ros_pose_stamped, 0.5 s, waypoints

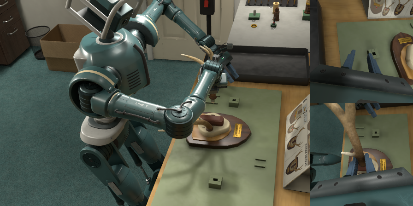R 382 139 208, -10 54 -83, 97 24 3, 21. L 434 388 112, 65 -25 -72, -36 -93 0, 36. Base. Camera 629 -1127 1118, -30 75 -60, 95 30 -10
right_pose: {position: {x: 0.3823, y: 0.1388, z: 0.2077}, orientation: {x: -0.588, y: -0.756, z: -0.190, w: 0.216}}
right_gripper: {position: 0.0212}
left_pose: {position: {x: 0.4339, y: 0.3877, z: 0.1122}, orientation: {x: 0.911, y: -0.173, z: 0.369, w: 0.068}}
left_gripper: {position: 0.0362}
base: {forward: 0.0000, left: 0.0000, turn_left: 0.000}

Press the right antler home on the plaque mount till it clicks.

right_pose: {position: {x: 0.3748, y: 0.1583, z: 0.1465}, orientation: {x: -0.444, y: -0.845, z: -0.151, w: 0.256}}
right_gripper: {position: 0.0000}
left_pose: {position: {x: 0.4338, y: 0.3877, z: 0.1122}, orientation: {x: 0.911, y: -0.173, z: 0.369, w: 0.068}}
